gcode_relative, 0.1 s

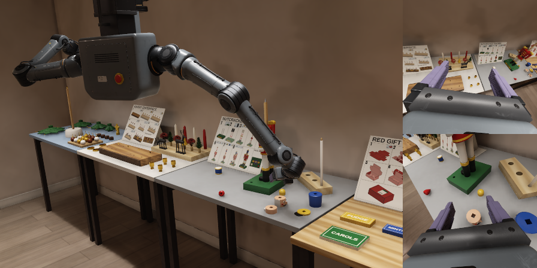R 213 -640 913, 69 50 -52, 59 -81 -1, 74. L 384 452 1428, 69 -55 -48, -62 -78 0, 94. Base. Camera -1369 -1187 1532, 84 49 -23, 49 -87 -7

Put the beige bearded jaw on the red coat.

T1 G91 G1 X-17.3 Y2.8 Z-14.3 A-1.1 B1.5 C-2.5 S74.0
